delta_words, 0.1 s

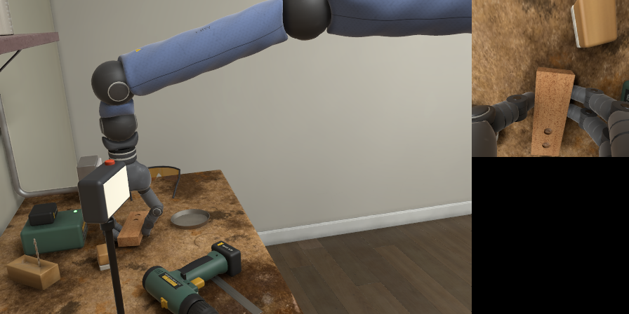R -268 466 929, -3 100 8, -100 -2 -8, 42, tips 0 -30 175, 15 34 177, -15 33 178. Camera 1393, -1 31 95, 100 5 0

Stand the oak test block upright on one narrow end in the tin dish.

R right 4 up 38 away 3 tipnear 5 cw 2 tipleft 2 close 15t500529489i500482495m500470490
